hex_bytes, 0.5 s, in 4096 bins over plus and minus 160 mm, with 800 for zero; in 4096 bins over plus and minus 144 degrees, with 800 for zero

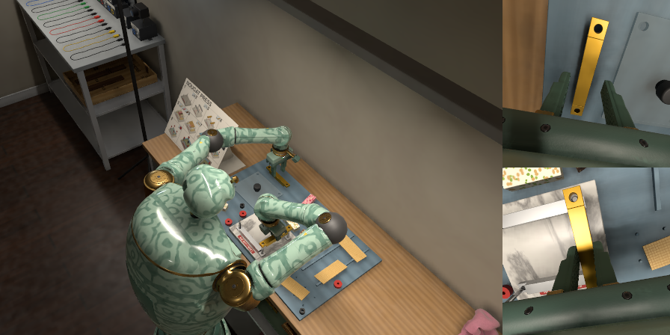R 123 1383 1009, 21 97 15, 59 0 -80, 19. L 152 1435 1389, 0 100 0, -80 0 -59, 42. Base. Camera 2354, 2 71 70, 100 -2 0

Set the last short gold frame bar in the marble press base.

7E580185A800800800E547F87F69278008008009F4800800800
